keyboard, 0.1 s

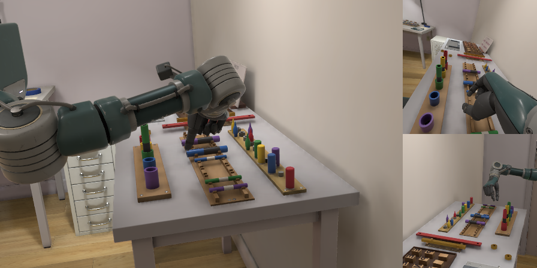R -42 280 852, -37 90 23, 20 -17 96, 8, tips 15 30 124, 15 63 125, 6 44 74, -10 40 66, -22 39 59. Base. Camera 1177, -2 30 95, 100 7 0

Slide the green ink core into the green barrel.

> d7 f3 s5 k1 q2 l4 x1
